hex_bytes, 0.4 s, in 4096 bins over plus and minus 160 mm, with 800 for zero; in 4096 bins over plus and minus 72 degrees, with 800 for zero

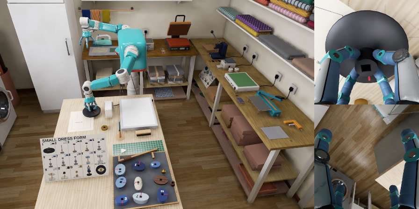R -623 877 2106, 0 100 0, 17 0 -99, 126, tips 0 -73 123, 72 0 123, 0 72 123, -72 0 123. L -502 1197 1527, 0 100 0, 4 0 100, 32, tips 0 22 122, 23 0 123, 0 -23 123, -23 0 123. Base. Camera 1257, 2 60 80, 100 -4 0

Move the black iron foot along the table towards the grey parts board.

80080080080080080000080080080080080080080080080080080080073663680A7FF80963DDD7800800800800800800800800800800800800800800800
